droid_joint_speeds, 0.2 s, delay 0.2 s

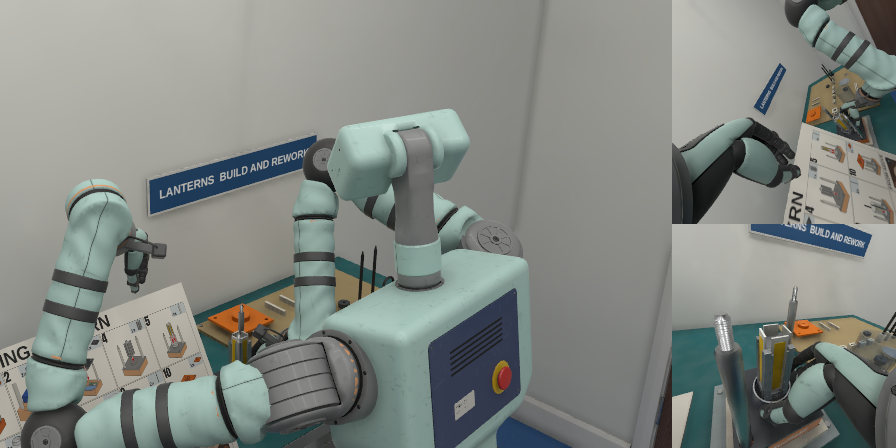R joints 126 19 -129 130 -164 93 7, 436 -45 52, 46 41 -79, 66 -75 -1, 29, tips 12 10 105, 13 66 105, 5 38 53. L joints 60 52 8 122 139 -132 59, 426 200 324, 10 -14 -99, -58 80 -17, 9, tips 13 -29 105, 18 -50 105, 4 -50 106. Torso joints 201. Base. Camera -573 1013 957, 57 -73 -39, -78 -63 5

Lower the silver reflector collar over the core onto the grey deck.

[0.01, 0.01, 0.00, 0.01, 0.00, 0.00, 0.00, 0.62, -0.003, -0.017, 0.000, -0.001, 0.025, 0.001, 0.000, 0.000, 0.000, 0.00, 0.00, 0.00, 0.00, 0.00, 0.00, 0.00, 0.90, 0.000, 0.000, 0.000, 0.000, 0.000, 0.000, 0.000, 0.000, 0.000, 0.000, 0.000, 0.000, 0.00]
